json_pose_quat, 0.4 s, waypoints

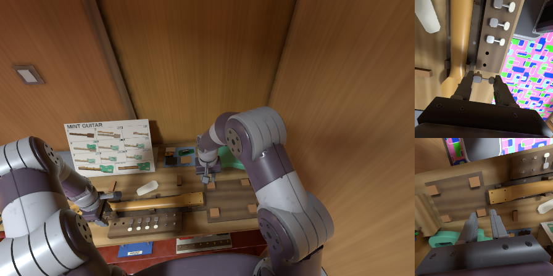R 434 -53 201, 0 0 -100, 0 100 0, 30. L 360 372 106, 0 0 -100, -100 -1 0, 46. Base. Camera 24 -8 841, 71 -7 -70, -10 -99 0
{"right": {"position": [0.434, -0.053, 0.201], "rotation": [0.002, 0.000, 1.000, -0.001], "gripper": 0.030}, "left": {"position": [0.360, 0.372, 0.106], "rotation": [0.003, 0.709, -0.705, 0.000], "gripper": 0.046}, "base": [0.000, 0.000, 0.000]}

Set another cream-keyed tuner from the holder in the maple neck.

{"left": {"position": [0.403, 0.506, 0.105], "rotation": [-0.001, 0.706, -0.708, 0.001], "gripper": 0.036}}
